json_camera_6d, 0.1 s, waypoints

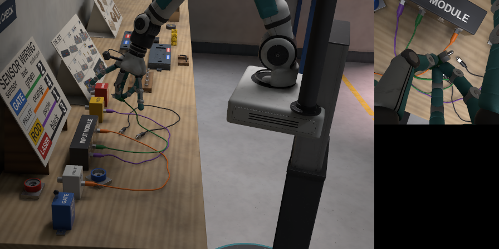R -228 -101 1697, -39 88 26, 37 -11 92, 7, tips 0 -10 145, 96 -31 141, 6 11 146, -6 11 146, -103 -34 137. Base. Camera 902, 7 -89 -46
{"arm": {"position": [-0.228, -0.101, 1.697], "rotation": [-0.842, -0.456, 0.287, 0.373, -0.109, 0.921], "gripper": 0.007, "thumb": [0.000, -0.010, 0.145], "index": [0.096, -0.031, 0.141], "middle": [0.006, 0.011, 0.146], "ring": [-0.006, 0.011, 0.146], "little": [-0.103, -0.034, 0.137]}, "base": [0.000, 0.000, 0.000]}

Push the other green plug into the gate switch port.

{"arm": {"position": [-0.224, -0.072, 1.623], "rotation": [-0.852, -0.457, 0.256, 0.338, -0.106, 0.935], "gripper": 0.000, "thumb": [0.000, 0.008, 0.133], "index": [0.093, -0.030, 0.144], "middle": [-0.007, -0.009, 0.130], "ring": [0.005, -0.008, 0.131], "little": [-0.099, -0.032, 0.140]}, "base": [0.001, -0.001, 0.000]}
